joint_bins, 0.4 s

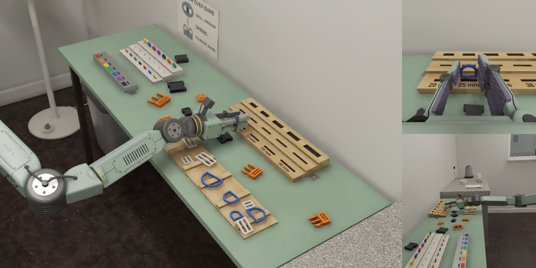R joints 94 69 -84 92 -144 19 34, 829 -460 58, 95 -25 -18, -26 -97 0, 32. Torso joints 582. Base. Camera -130 -1200 901, 58 55 -60, 68 -73 0

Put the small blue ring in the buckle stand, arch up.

128 126 127 127 127 127 126 53 128 128 128 128
